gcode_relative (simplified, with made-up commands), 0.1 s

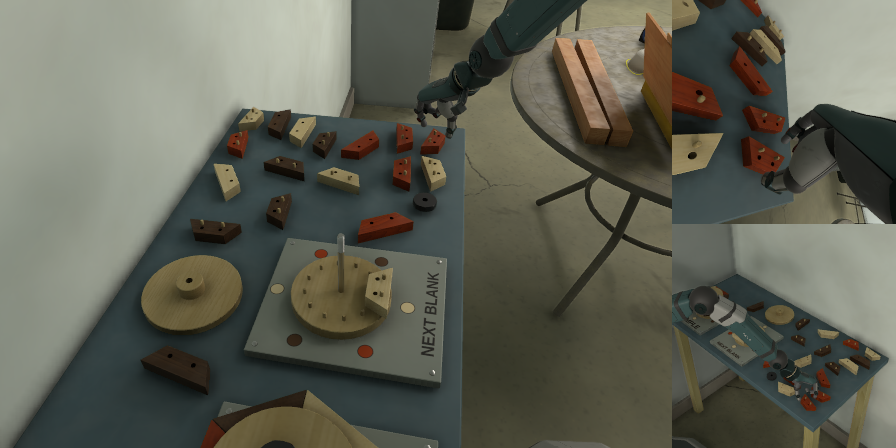R 655 -329 52, -5 -23 -97, 98 -21 0, 33, tips 15 14 124, 15 80 125, 6 44 74. Base. Camera 309 599 631, 41 -62 -66, -84 -54 -1

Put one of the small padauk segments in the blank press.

G91 G1 X0.0 Y-0.1 Z-6.1 A0.0 B0.0 C0.0 S31.1
M100 (thumb) -0.7 2.8 0.0
M100 (index) 0.0 -3.0 0.0
